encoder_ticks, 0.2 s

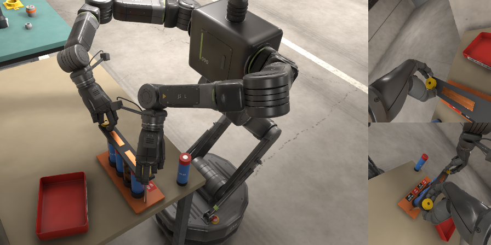R joints 100 32 -99 85 126 -63 -58, 487 -63 177, 1 -2 -100, -18 98 -2, 38, tips 14 21 124, 24 74 125, 6 74 125, -10 41 61, -22 40 56. L joints 122 28 -125 108 77 -84 127, 494 182 178, 0 0 -100, -65 -76 0, 36, tips 14 -21 124, 24 -72 125, 6 -73 125, -10 -41 60, -22 -40 54. Torso joints 272. Base. Camera 805 651 925, -49 -52 -69, -78 62 9
3186,2417,918,3010,3479,1336,1392,38,14,21,124,24,74,125,6,74,125,-10,41,61,-22,40,56,3434,2364,623,3281,2924,1093,3492,36,14,-21,124,24,-72,125,6,-73,125,-10,-41,60,-22,-40,54,272,0,0,2048

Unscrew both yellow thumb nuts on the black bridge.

3275,2463,801,3146,3372,1547,1741,38,15,21,125,23,74,126,6,73,126,-10,39,64,-22,39,58,3439,2459,625,3358,2804,1216,3276,36,15,-21,125,24,-72,125,7,-73,126,-10,-40,64,-21,-40,57,272,0,0,2048
